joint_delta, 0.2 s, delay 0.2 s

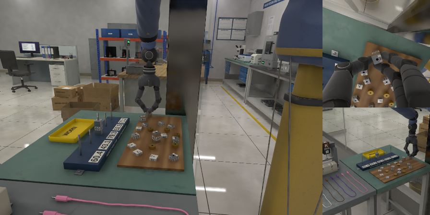R joints -32 90 -117 98 60 -4 -10, -326 -776 58, 0 0 -100, -6 100 0, 7, tips 0 -18 175, 15 20 178, -15 3 175. Torso joints 903. Base. Camera 629 -837 373, -94 12 -31, 12 99 3

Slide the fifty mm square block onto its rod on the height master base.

R496505497505507503501493t500507498i500488496m500499500 B500500500
